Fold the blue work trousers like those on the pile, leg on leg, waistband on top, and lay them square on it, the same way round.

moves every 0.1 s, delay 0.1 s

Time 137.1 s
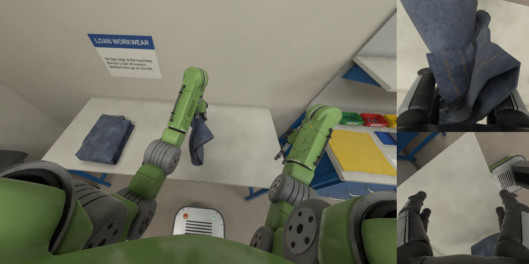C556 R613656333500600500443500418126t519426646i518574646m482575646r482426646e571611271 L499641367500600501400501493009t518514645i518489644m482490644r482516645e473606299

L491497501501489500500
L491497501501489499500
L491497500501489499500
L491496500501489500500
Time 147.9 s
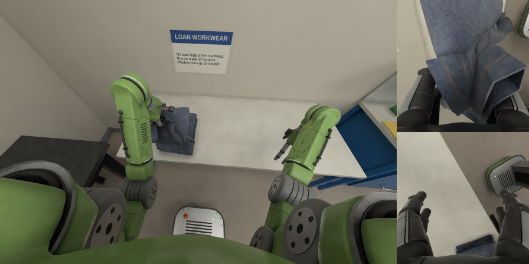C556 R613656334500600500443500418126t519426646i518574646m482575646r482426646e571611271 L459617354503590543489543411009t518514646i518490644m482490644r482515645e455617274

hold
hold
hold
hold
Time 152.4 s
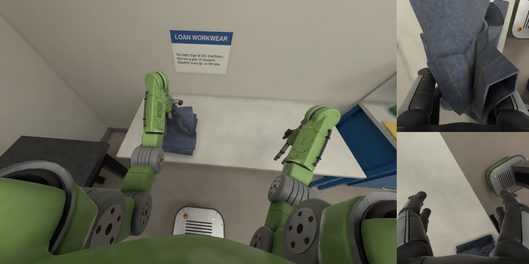C556 R613657333500600500443500418126t519426646i518574646m482575646r482426646e571611270 L462647384502598519488519402009t518515646i518490644m482490643r482516646e456617301

L500508512498499500500
L501508512498500500500
L500506509498500500500
L500504506
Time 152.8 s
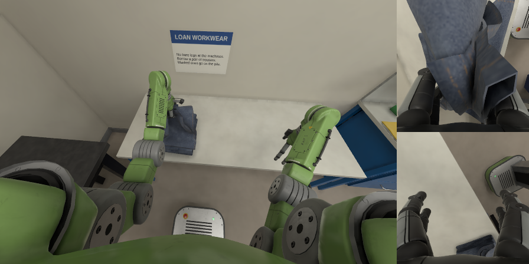C556 R613657333500600500443500418126t519426646i518574646m482575646r482426646e571611270 L462652390501599515488515402009t518515646i518490643m482490643r482516646e457615307

Le500488503
Le501489500
Le500490500
L500498498
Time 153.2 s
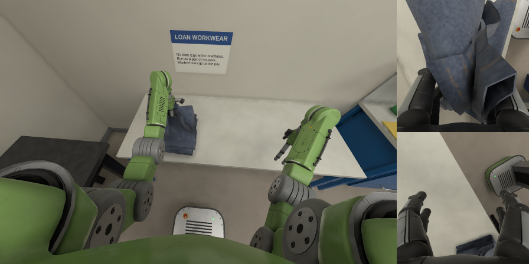C556 R613657333500600500443500418126t519426646i518574646m482575646r482426646e571611270 L462653391501599514488514402009t518515646i518490643m482490643r482516646e457614308

hold
Le500493502
hold
hold
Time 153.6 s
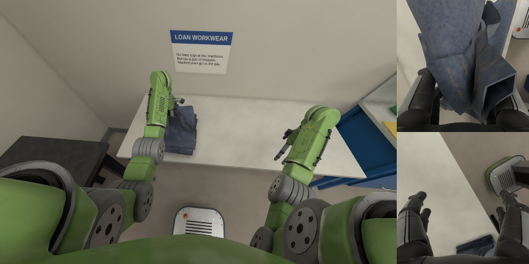C556 R613657333500600500443500418126t519426646i518574646m482575646r482426646e571611270 L462653391501599514488514402009t518515646i518490643m482490643r482516646e457614308

hold
L499497498
hold
hold
hold
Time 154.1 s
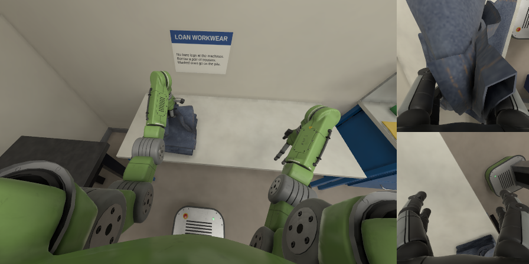C556 R613657333500600500443500418126t519426646i518574646m482575646r482426646e571611270 L462653391501599514488514402009t518515646i518490643m482490643r482516646e457613308

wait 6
L499498498 B501500500
L499498496 B502500500
L499498495 B504500500
L499498494 B505500500
L499498493 B506500500
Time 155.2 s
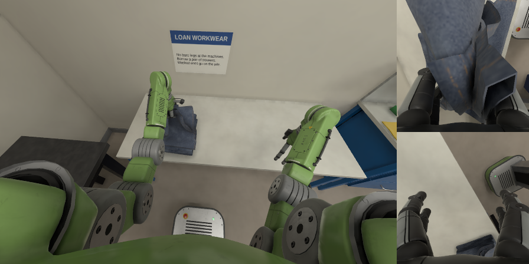C556 R613657333500600500443500418126t519426646i518574646m482575646r482426646e571611271 L462653391501599514488515402009t518515646i518490643m482490643r482516646e457614308

L499499491 B507500500
L499498490 B509500500
L499497489 B510500500
L499498488 B511500500
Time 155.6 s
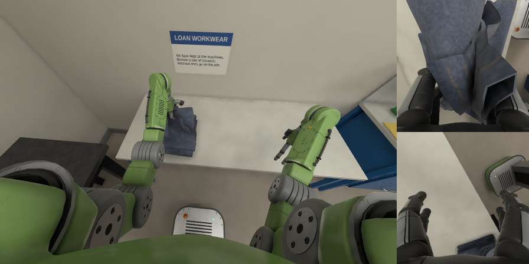C556 R613657333500600500443500418126t519426646i518574646m482575646r482426646e571611271 L462653387501599515488515402009t518515646i518490643m482490643r482516646e457616305

L498498487 B512500500
L498498486 B513500500
L498498485 B514500500
L498499484499500500500 B515500500
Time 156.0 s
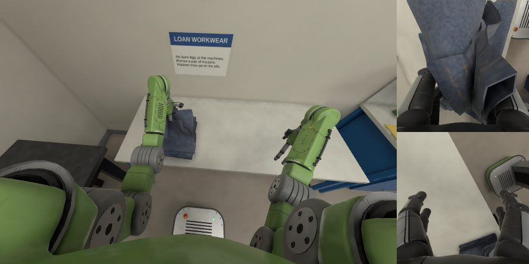C556 R613657333500600500443500418126t519426646i518574646m482575646r482426646e571611271 L461653383501599515488515402009t518515646i518490643m482490643r482516646e456617301

L498498483 B515500500
L499498483 B516500500
L498498482 B517500500
L498498482 B517500500
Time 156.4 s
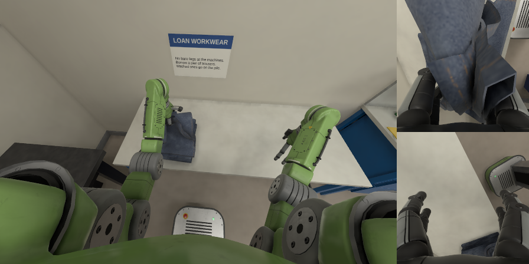C556 R613657333500600500443500418126t519426646i518574646m482575646r482426646e571611271 L461653376501599514488514402009t518515646i518490643m482490643r482516646e456619295

L498499482 B517500500
L498498481 B518500500
L498498481 B518500500
L498498481 B518500500
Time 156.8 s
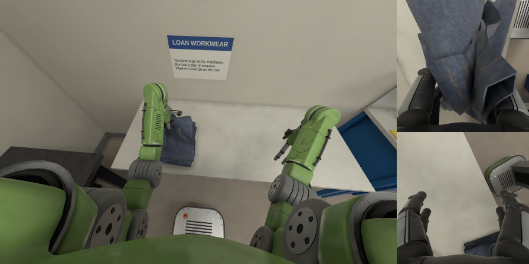C556 R613657333500600500443500418126t519426646i518574646m482575646r482426646e571611271 L460653369501599514488514402009t518515646i518490643m482490643r482516646e456621289

L498499481 B517500500
L498498481 B517500500
L498498482 B517500500
L498498482 B517500500
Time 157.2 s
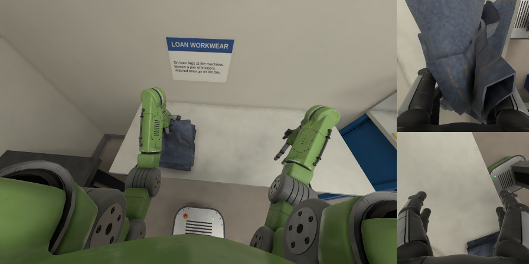C556 R613657333500600500443500418126t519426646i518574646m482575646r482426646e571611271 L460653362501599514488514402009t518515646i518490643m482490643r482516646e455622282

L499499483 B516500500
L498499484 B516500500
L498498484 B515500500
L498498484 B514500500
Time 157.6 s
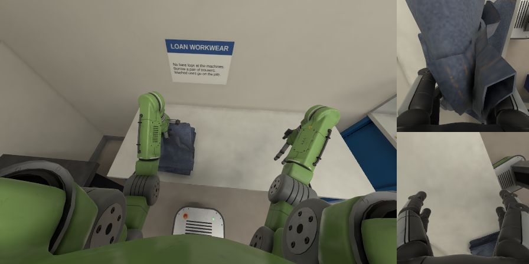C556 R613657333500600500443500418126t519426646i518574646m482575646r482426646e571611272 L459653354501599514488514402009t518515646i518490643m482490643r482516646e455624276

L499498486 B513500500
L499499486 B513500500
L498498488 B512500500
L498498489 B510500500
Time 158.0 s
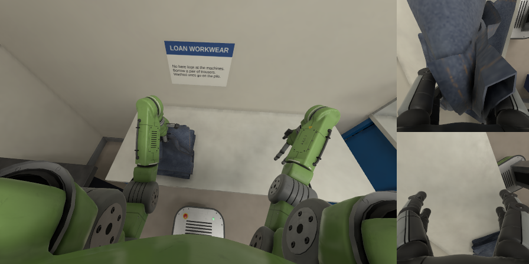C556 R613657333500600500443500418126t519426646i518574646m482575646r482426646e571611271 L459653350501599514488514402009t518515646i518490643m482490643r482516646e455624271

L499499490 B509500500
L499498490 B508500500
L499498492 B507500500
L499498494 B505500500
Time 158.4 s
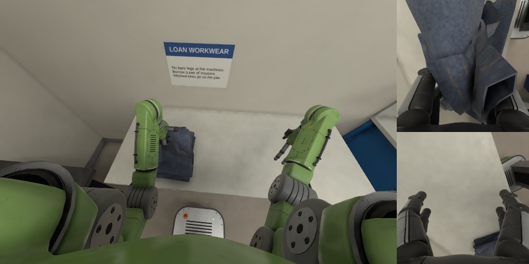C556 R613657333500600500443500418126t519426646i518574646m482575646r482426646e571611271 L458653346501599514488514402009t518514646i518490643m482490643r482516646e455624267

L499499495 B504500500
L499498496
hold
hold
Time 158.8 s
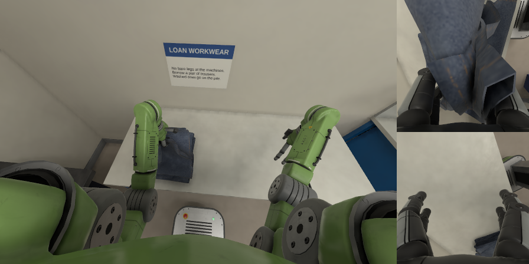C556 R613657333500600500443500418126t519426646i518574646m482575646r482426646e571611271 L458653344501599514488514402009t518514646i518490643m482490643r482516646e455624266

hold
hold
hold
hold
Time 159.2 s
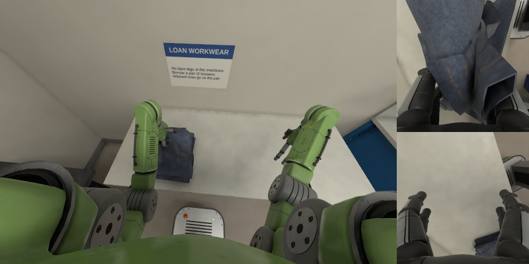C555 R613657334500600500443500418126t519426646i518574646m482575646r482426646e571611271 L458653344501599514488514402009t518514646i518490643m482490643r482516646e455624266

hold
hold
hold
hold
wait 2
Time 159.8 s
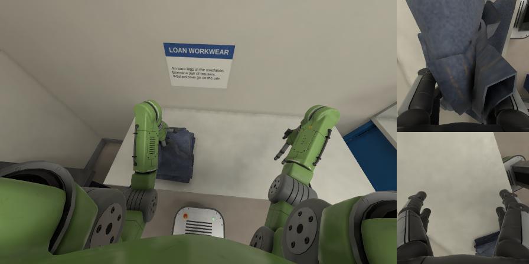C556 R613657334500600500443500418126t519426646i518574646m482575646r482426646e571611271 L458653344501599514488514402009t518514646i518490643m482490643r482516646e455624266

L500500502
L500502505499500500500
L500505508498500500500e500496511
L500507511497499500500e501496513
L500507512497499500500e501498516
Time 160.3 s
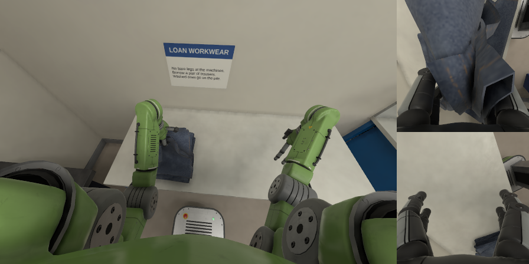C556 R613657334500600500443500418126t519426646i518574646m482575646r482426646e571611271 L458655347501599512488512402009t518514646i518490643m482490643r482516646e455624269

L500508512e501500516
L500508512498500500500e501500515
L500508511498500500500e501499515
L500508511498500500500
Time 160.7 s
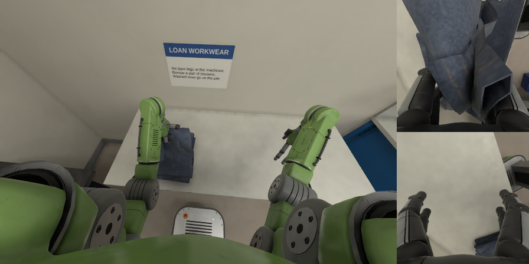C556 R613657334500600500443500418126t519426646i518574646m482575646r482426646e571611271 L458659352501600508488508401009t518514646i518490643m482491643r482516646e455624275

L500509511498499500500
L500509511497499500500
L501509511497500500500
L501509511498500500500
